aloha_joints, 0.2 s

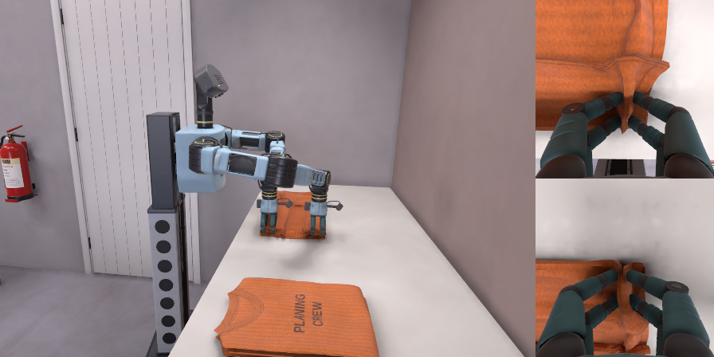R joints 87 33 -103 92 -93 75 -20, 491 -128 15, 0 0 -100, -19 -98 0, 8, tips 18 -15 127, 19 9 125, -19 11 126, -19 -10 126. L joints 89 -2 -107 101 -94 74 3, 303 -92 15, 0 0 -100, -19 -98 0, 7, tips 18 15 127, 19 -8 125, -19 -11 126, -19 10 126. Torso joints 647. Base. Camera 212 -1352 544, 6 97 -24, 100 -6 1
[1.552, -0.038, -1.859, 1.759, -1.647, 1.293, 0.048, 0.06, 0.018, 0.015, 0.127, 0.019, -0.008, 0.125, -0.019, -0.011, 0.126, -0.019, 0.010, 0.126, 1.522, 0.582, -1.806, 1.601, -1.623, 1.313, -0.350, 0.07, 0.018, -0.015, 0.127, 0.019, 0.009, 0.125, -0.019, 0.011, 0.126, -0.019, -0.010, 0.126, 0.647, 0.000, 0.000, 0.000]

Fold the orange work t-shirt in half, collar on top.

[1.551, -0.039, -1.861, 1.757, -1.647, 1.293, 0.048, 0.04, 0.018, 0.013, 0.129, 0.019, -0.009, 0.128, -0.019, -0.009, 0.127, -0.019, 0.009, 0.127, 1.521, 0.583, -1.807, 1.600, -1.623, 1.312, -0.351, 0.17, 0.018, -0.022, 0.129, 0.019, 0.018, 0.129, -0.019, 0.018, 0.128, -0.019, -0.019, 0.129, 0.647, 0.000, 0.000, 0.000]
